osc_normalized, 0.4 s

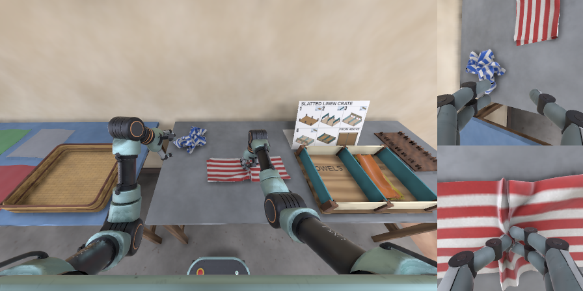R 595 -167 33, 0 3 -100, -3 100 3, 0, tips 0 -6 143, 12 7 145, -12 7 145. L 561 211 242, 46 -24 -86, -88 0 -47, 52, tips 0 35 145, 12 -34 146, -12 -34 147. Base. Head 0 48. Camera 131 0 727, 67 0 -74, 0 -100 0

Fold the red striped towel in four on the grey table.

[0.004, 0.001, 0.201, 0.000, 0.000, 0.000, 1.00, 0.000, 0.000, 0.000, 0.000, 0.000, 0.000, 0.000, 0.000, 0.000, 0.000, 0.000, 0.000, 0.000, 0.000, 0.000, 0.17, 0.000, 0.000, 0.000, 0.000, 0.000, 0.000, 0.000, 0.000, 0.000, 0.000, 0.000, 0.000, 0.000, 0.000]
